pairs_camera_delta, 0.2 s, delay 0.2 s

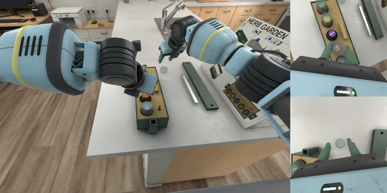R 107 -197 660, -18 29 94, 93 -26 26, 52. L 0 -28 438, 25 17 95, 90 31 -30, 41. Base. Head -6 47. Camera 1343, 0 -68 -73

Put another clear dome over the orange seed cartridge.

R: position x=+0 y=+3 z=+3 rotation rx=+0.2 ry=+0.1 rz=+0.1 | L: position x=+0 y=+0 z=+0 grip=-10
